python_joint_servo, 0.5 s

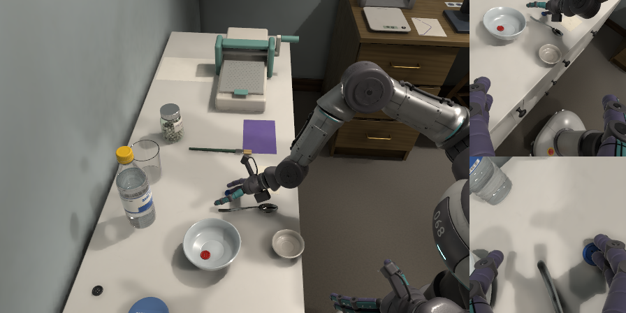R joints 117 14 17 94 17 34 86, 500 -176 34, 83 -2 -56, -29 -87 -40, 71, tips 0 -41 96, 8 41 97, -8 41 96. L joints 142 74 62 138 114 44 -78, 274 110 211, 38 -67 -63, -80 -58 13, 83, tips 0 50 96, 8 -49 97, -8 -49 97. Torso joints 244. Camera 444 376 726, 4 -70 -71, -100 -7 1
right.servo_j([2.039, 0.239, 0.294, 1.644, 0.293, 0.594, 1.497])
right.gripper.move(0.071)
right.move_thumb(0.000, -0.041, 0.096)
right.move_index(0.008, 0.041, 0.097)
right.move_middle(-0.008, 0.041, 0.096)
left.servo_j([2.478, 1.287, 1.080, 2.409, 1.985, 0.773, -1.362])
left.gripper.move(0.083)
left.move_thumb(0.000, 0.050, 0.096)
left.move_index(0.008, -0.049, 0.097)
left.move_middle(-0.008, -0.049, 0.097)
torso.move(0.244)

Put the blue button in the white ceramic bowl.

right.servo_j([2.079, 0.271, 0.284, 1.783, 0.306, 0.709, 1.520])
right.gripper.move(0.072)
right.move_thumb(0.000, -0.042, 0.096)
right.move_index(0.008, 0.040, 0.096)
right.move_middle(-0.008, 0.043, 0.096)
left.servo_j([2.478, 1.286, 1.080, 2.408, 1.985, 0.772, -1.362])
